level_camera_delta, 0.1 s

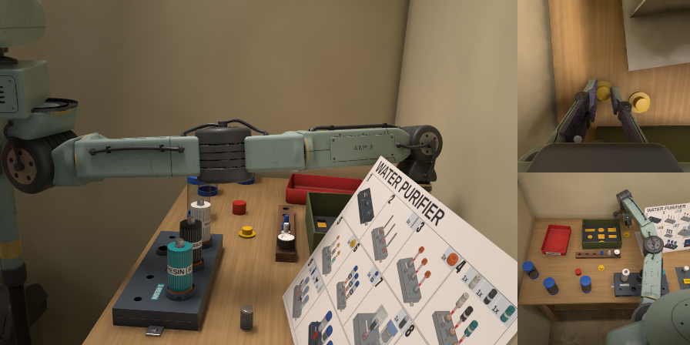R 296 432 802, -2 97 -26, -100 0 6, 22. Base. Camera 459, 1 29 96, 100 -4 0

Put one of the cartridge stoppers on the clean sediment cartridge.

R499477500500500500479
